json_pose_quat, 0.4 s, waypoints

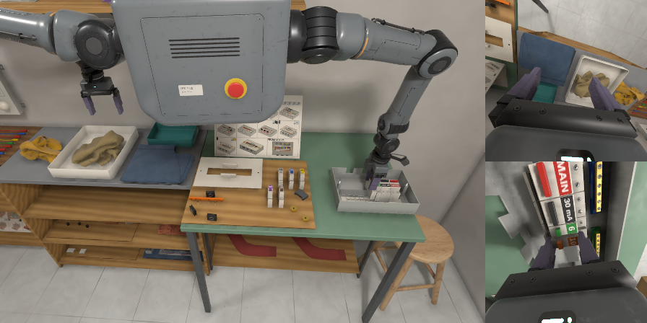R 189 -588 72, 1 1 -100, -99 11 -1, 44. L 310 436 378, 0 0 -100, 0 100 0, 94. Base. Camera -668 -65 926, 77 0 -64, -2 -100 -3
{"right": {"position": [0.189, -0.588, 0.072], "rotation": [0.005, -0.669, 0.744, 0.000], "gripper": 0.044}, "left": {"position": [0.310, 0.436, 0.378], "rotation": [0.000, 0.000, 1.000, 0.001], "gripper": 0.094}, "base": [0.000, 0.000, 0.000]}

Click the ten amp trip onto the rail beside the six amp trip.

{"right": {"position": [0.189, -0.588, 0.054], "rotation": [0.005, -0.669, 0.744, -0.001], "gripper": 0.034}}
